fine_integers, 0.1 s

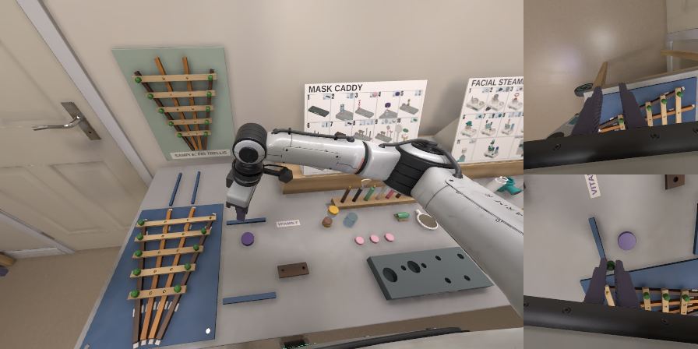R 440 11 96, 6 14 -99, -92 39 0, 14. L 290 460 196, 0 0 -100, 100 -9 0, 30. Base. Head -7 45. Camera 151 -10 544, 70 -9 -71, -13 -99 0
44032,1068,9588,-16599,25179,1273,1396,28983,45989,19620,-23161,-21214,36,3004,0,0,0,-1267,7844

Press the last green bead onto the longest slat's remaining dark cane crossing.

46242,6981,9014,-16548,25060,1298,0,28977,45992,19608,-23173,-21223,56,3004,-10,2,0,-1274,7841
